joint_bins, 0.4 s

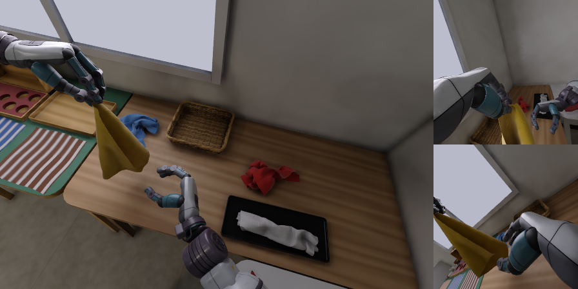R joints 69 49 -63 124 25 -20 113, 623 59 180, -4 96 -26, 100 4 0, 45, tips 21 25 153, 30 91 155, 6 91 154. L joints 97 75 -55 114 125 -44 -14, 659 229 407, 5 -58 -81, -65 59 -47, 0, tips 22 -48 154, 31 -66 156, 6 -63 155. Torso joints 410. Base. Camera 440 -192 777, 54 22 -81, 46 -89 7

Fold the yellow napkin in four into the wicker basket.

136 126 119 121 138 145 124 97 128 128 128 128 128 128 128 128 128 126 114 134 110 148 101 101 0 128 128 128 128 128 128 128 128 128 128 128 128 128
